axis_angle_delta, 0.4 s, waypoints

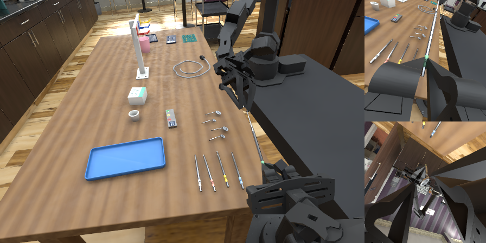R 326 -75 995, 4 87 -49, -72 -31 -62, 37. L 330 67 924, -5 -90 -44, -100 5 2, 5. Camera 537 320 1315, -10 -76 -64, -98 19 -7

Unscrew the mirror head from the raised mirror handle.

right position: 0.4 0.2 -0.3; rotation: 0.03 0.88 -0.48 49.8; gripper: 3.6
left gripper: 0.0
